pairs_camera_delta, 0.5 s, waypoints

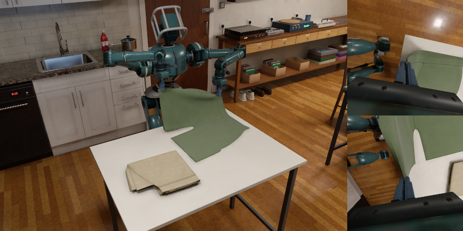R -68 -160 1683, 4 88 48, 46 41 -79, 2. L 312 -147 1922, 4 88 47, 44 40 -80, 4. Base. Camera 1722, -3 -88 -47

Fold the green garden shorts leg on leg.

R: position x=+0 y=+0 z=+0 rotation rx=+0.0 ry=+0.0 rz=+0.0 grip=-2 | L: position x=+0 y=+0 z=+0 rotation rx=+0.1 ry=+0.0 rz=-0.1 grip=-4 | base forward=+55 left=+3 turn_left=-0.1
